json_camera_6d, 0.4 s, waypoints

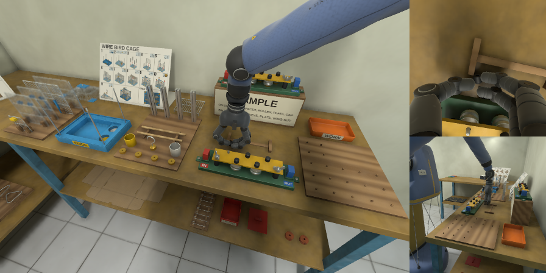R 110 36 768, 0 75 66, 99 8 -9, 6, tips 0 -17 158, 15 15 161, -15 9 158. Camera 545, 0 -74 -67
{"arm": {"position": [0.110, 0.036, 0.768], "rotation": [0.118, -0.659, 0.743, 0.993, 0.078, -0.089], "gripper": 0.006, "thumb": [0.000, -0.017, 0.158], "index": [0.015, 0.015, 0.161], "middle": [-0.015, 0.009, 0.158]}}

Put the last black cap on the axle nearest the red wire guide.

{"arm": {"position": [0.110, 0.011, 0.746], "rotation": [0.118, -0.659, 0.743, 0.993, 0.078, -0.089], "gripper": 0.000, "thumb": [0.000, -0.012, 0.156], "index": [0.015, 0.009, 0.158], "middle": [-0.015, 0.007, 0.158]}}
